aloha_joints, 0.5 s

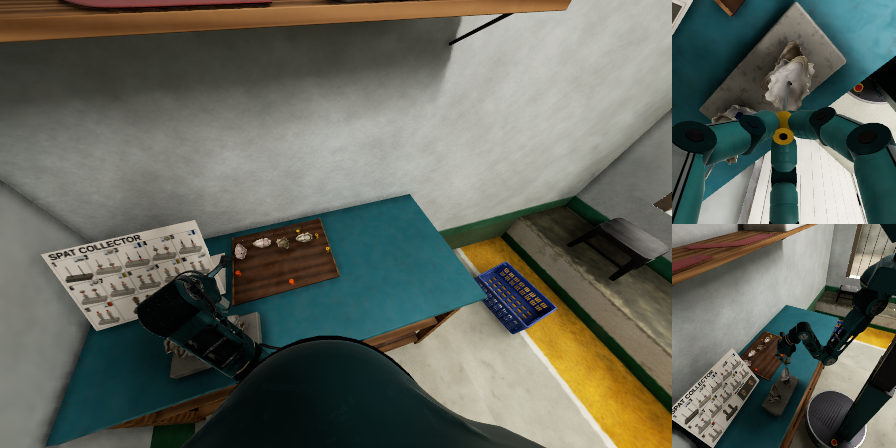R joints -53 19 134 -18 -110 -165, 330 283 251, 5 7 -100, -89 -44 -7, 7, tips 0 -13 152, 11 6 152, -9 5 152. Torso joints 776. Base. Camera 107 -7 826, 64 -6 -77, -10 -100 0
[-0.929, 0.330, 2.339, -0.310, -1.926, -2.881, 0.05, 0.000, -0.013, 0.152, 0.011, 0.006, 0.152, -0.009, 0.005, 0.152, 0.776, 0.000, 0.000, 0.000]

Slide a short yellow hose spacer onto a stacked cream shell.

[-0.946, 0.328, 2.337, -0.292, -1.915, -2.883, 0.00, 0.000, 0.002, 0.144, -0.009, -0.006, 0.139, 0.010, -0.006, 0.139, 0.776, 0.000, 0.000, 0.000]
